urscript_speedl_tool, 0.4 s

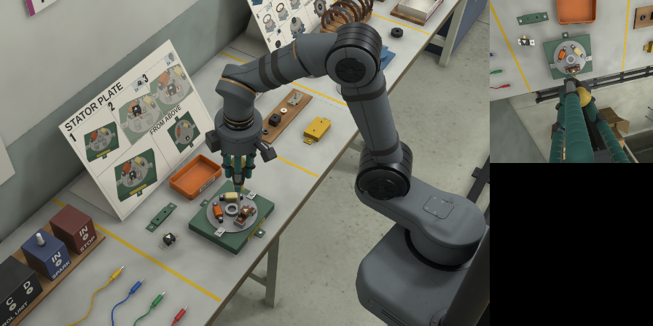R -9 1062 936, -1 100 8, 3 -8 100, 37. Base. Camera 1274, 0 73 68, 100 -1 0

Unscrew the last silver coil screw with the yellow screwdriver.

speedl(in_tool([-0.002, 0.009, 0.002, 0.00, -0.17, 2.06]), a=5)
rq_move(212)
set_base([0.000, 0.000, 0.000])
